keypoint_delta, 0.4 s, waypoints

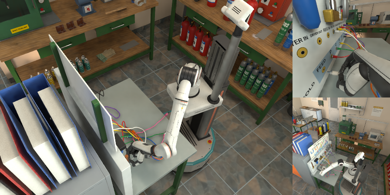R -84 1347 618, -51 80 -33, -54 0 84, 0, tips 24 55 155, 26 75 157, 10 64 89, -14 61 79, -31 59 72. Base. Camera 1409, 1 77 64, 100 -1 0

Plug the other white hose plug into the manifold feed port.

R488495497t502515492i503485491m500500500r500500500l501500500 B500500500
